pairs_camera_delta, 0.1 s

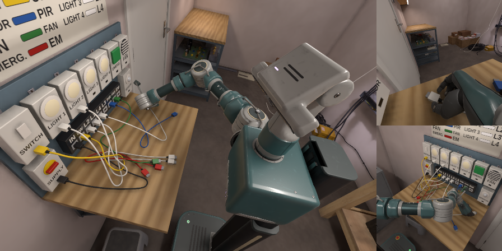R -256 -150 1099, -54 12 83, 74 -39 55, 14, tips 15 27 124, 15 68 125, 6 44 74, -10 40 66, -22 39 59. Base. Camera 738, 15 -69 -71

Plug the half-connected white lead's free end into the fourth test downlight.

position x=-3 y=+5 z=+8 rotation rx=+0.0 ry=-0.1 rz=+0.0 grip=+1 thumb thumb_x=+0 thumb_y=+0 thumb_z=+0 index index_x=+0 index_y=+1 index_z=+0 middle middle_x=+0 middle_y=+0 middle_z=+0 ring ring_x=+0 ring_y=+0 ring_z=-1 little little_x=+0 little_y=+0 little_z=+0 | base forward=+0 left=+0 turn_left=+0.0
